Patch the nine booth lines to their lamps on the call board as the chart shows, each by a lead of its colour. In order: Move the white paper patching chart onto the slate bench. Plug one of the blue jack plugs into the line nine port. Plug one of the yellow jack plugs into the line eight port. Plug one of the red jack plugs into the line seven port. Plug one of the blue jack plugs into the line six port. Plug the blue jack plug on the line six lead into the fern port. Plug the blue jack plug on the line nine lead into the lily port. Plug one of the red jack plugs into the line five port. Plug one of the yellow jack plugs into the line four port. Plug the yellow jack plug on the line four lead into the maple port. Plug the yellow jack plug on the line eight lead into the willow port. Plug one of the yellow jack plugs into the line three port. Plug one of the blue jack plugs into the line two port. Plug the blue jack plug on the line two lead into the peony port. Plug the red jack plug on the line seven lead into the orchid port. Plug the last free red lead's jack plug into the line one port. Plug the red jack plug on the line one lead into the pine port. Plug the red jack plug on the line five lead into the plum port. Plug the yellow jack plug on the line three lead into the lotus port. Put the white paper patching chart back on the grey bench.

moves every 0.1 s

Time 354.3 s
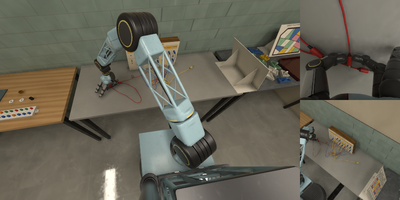C558 R408694406491600501428494431013t500480657i530623658m500516660r470625657e486551353

Rt500503501m500495500
Rt500501500i500501499m500496498r500499501
R500502500t500505497i500498502m500489493r500496503
R500500500t500509494i500494505m500482488r500493506
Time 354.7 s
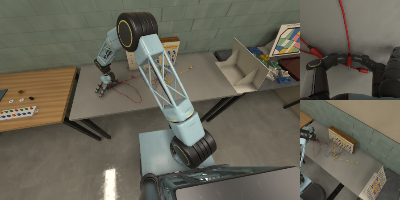C558 R408694406491600501428494431010t500481657i530623659m500514660r470624658e486551353

R500496500t500510494i500491507m500482488r500493506
R500492500t500512494i500490508m500481489r500492506
R501489500i500493505r500492506
R500486500i500497502r500492506
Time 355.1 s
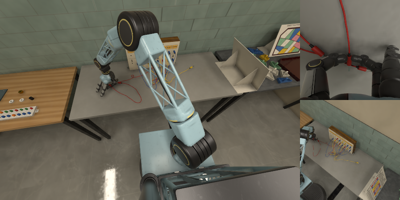C558 R408691406491600501428494431007t500482656i530611669m500512659r470614666e487549352

R500483500i500498501r500492505
R500482500i500497502r500492505
R501484500i500496502
R500489500i500496503r500493504
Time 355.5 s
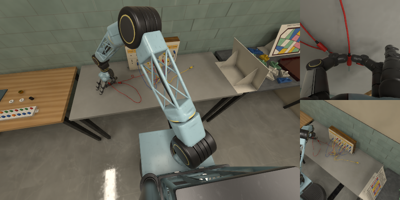C558 R408685406490600501428494431007t500482657i530607671m500512659r470605671e489546350

hold
R500500500i500497502
Ri500502499r500497501
R501499500
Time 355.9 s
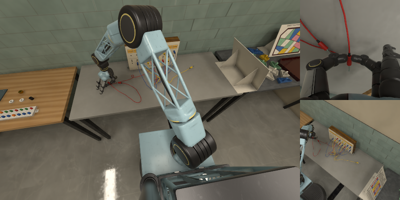C558 R408683406491600501428494431007t500482657i530604673m500512659r470600674e489546350

R502491500500501500500i500503498r500498501
R506482499500502500500r500496501
R515470498501504498500
R527462497503507496500
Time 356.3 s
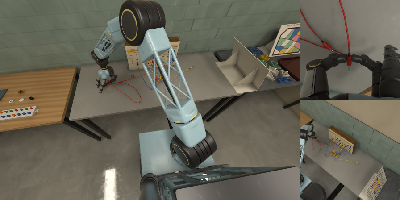C558 R411677405491600501426495433007t500482657i530606671m500512659r470595676e492541347

R539459497504510494500i500498501
R548462498504513493500
R555470504504516491500
R559478509504517490500i500498501
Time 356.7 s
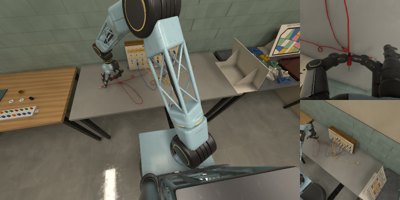C558 R430662405501600508415505447007t500482657i530604672m500512659r470595676e499527335

R558489517504517489500
R556500526503518488500i500497501
R545513538502517489500e486515514
R534522546502515490500i500497501
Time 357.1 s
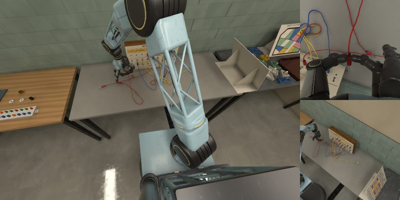C558 R453661415517598510407519470007t500482657i530601674m500512659r470595676e499527334

R522527551502512491500i500496502
R513528553501509493500t500512494i500495502
R505525550501507495500
R501521542501504497500
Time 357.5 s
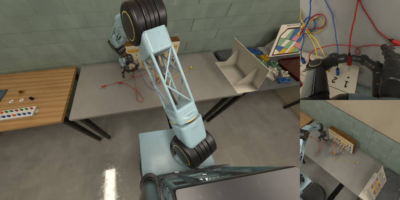C558 R460671436528596507406529484007t500482657i530596676m500513659r470595676e491542348

R498513529501502498500i500498501m500481489
R497507519
R498503511
hold
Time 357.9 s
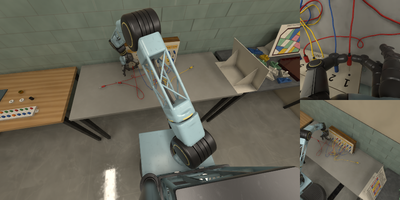C558 R459675445530595507406531486007t500482657i530595676m500513659r470595676e489550355

hold
R500500500
hold
hold
R500500500501500500500
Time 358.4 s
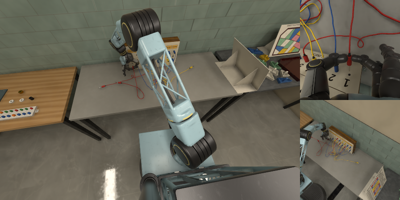C558 R459675445530595508406531486007t500482657i530594676m500513659r470595676e489550355

R500500501503499501500
R500501501505498501500
R501501501505497501500
R500501502505497501500
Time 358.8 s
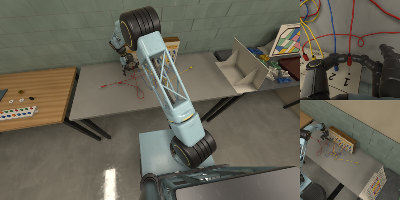C558 R459675446529595513406530485007t500482657i530594676m500513659r470595676e488548353

R500501502506497501500
R500501502506497501500
R500500503
R500500505
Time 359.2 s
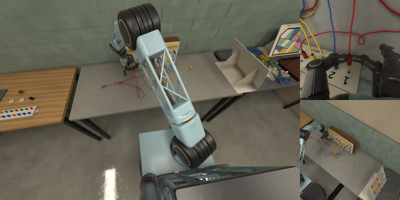C558 R459676447527594521406530484007t500482657i530594676m500513659r470595676e488546350

R500500505
R499500504
R499501505
R499502505
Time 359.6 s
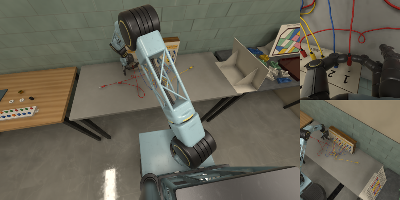C558 R458676449527594521406530484007t500482657i530594676m500513659r470595676e488548351

R499502505
R499500504
R499499504501500501500
R498498504
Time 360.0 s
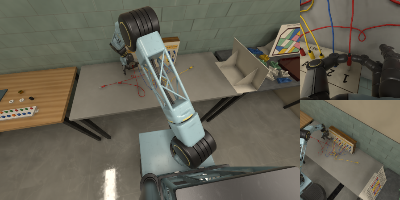C558 R458676451526594521406530484007t500482657i530594677m500513659r470595676e488549352

R498497504502499500500
R498497504503499500500
R498497505503499501500
R498498507503499501500
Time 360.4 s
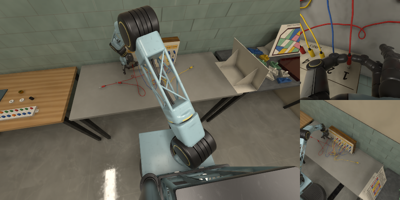C558 R457675453526593525406530484007t500482657i530594676m500513660r470595676e487548352

R499500508503499500500
R500500500500500500500
hold
hold
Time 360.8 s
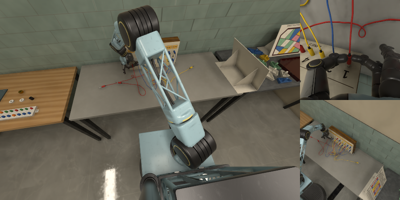C558 R457675453525593525406530484007t500483657i530594676m500513660r470595676e487548351

hold
hold
R501501498499500500500t500508496m500486492
R501501497499499500500t500502499m500495498
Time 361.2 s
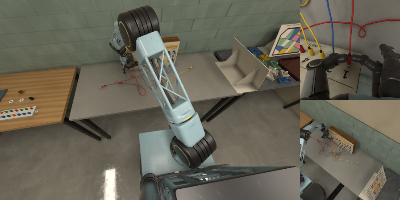C558 R457675453525593525406530484007t500483657i530594676m500513660r470595676e487548352

R502501495498496499500t500499500m500499500
R502502493497493499500m500501500
R502503492496492499500t500499500
R502504494497492499500t500499500m500501500
